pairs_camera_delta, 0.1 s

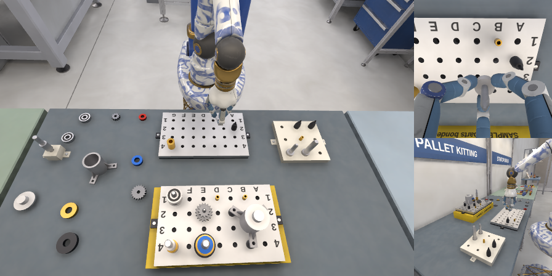R 44 -76 701, -5 52 85, 88 42 -21, 21, tips 0 -17 146, 18 10 146, -16 9 145. Base. Camera 1525, 5 -53 -85

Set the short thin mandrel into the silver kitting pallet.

position x=-53 y=+0 z=+7 rotation rx=+0.1 ry=-0.5 rz=+0.3 grip=-15 thumb thumb_x=+0 thumb_y=+17 thumb_z=-8 index index_x=-22 index_y=-11 index_z=-13 middle middle_x=+19 middle_y=-10 middle_z=-11
